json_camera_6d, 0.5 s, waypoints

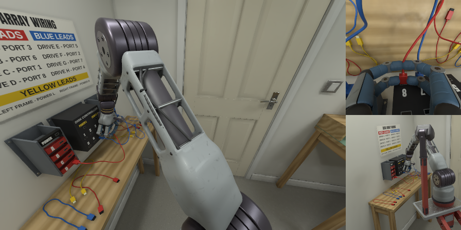R -363 113 700, -19 87 47, -16 44 -88, 0, tips 18 -6 129, 18 3 128, -18 13 130, -18 -15 130. Base. Camera 1414, 0 -86 -51
{"arm": {"position": [-0.363, 0.113, 0.700], "rotation": [0.969, 0.239, -0.059, -0.162, 0.440, -0.883], "gripper": 0.000, "thumb": [0.018, -0.006, 0.129], "index": [0.018, 0.003, 0.128], "middle": [-0.018, 0.013, 0.130], "ring": [-0.018, -0.015, 0.130]}, "base": [0.000, 0.000, 0.000]}

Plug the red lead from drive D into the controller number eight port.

{"arm": {"position": [-0.372, 0.113, 0.702], "rotation": [0.970, 0.237, -0.062, -0.164, 0.441, -0.882], "gripper": 0.000, "thumb": [0.018, 0.008, 0.117], "index": [0.018, -0.019, 0.110], "middle": [-0.018, -0.012, 0.111], "ring": [-0.018, 0.012, 0.111]}, "base": [0.000, 0.000, 0.000]}
